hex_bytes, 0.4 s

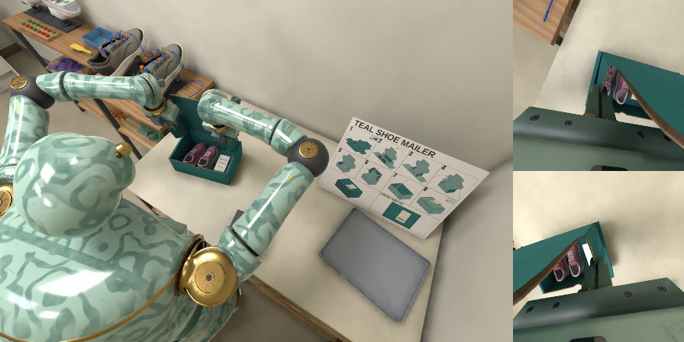R -96 644 519, 7 97 24, 93 2 -36, 2. L -299 644 583, 7 97 22, 96 -1 -26, 2. Base. Camera 840, 1 85 52, 100 -1 0

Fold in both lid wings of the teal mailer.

68481D8FA81DB72797FFB6837CC9077E5B7F85FFF3800800800
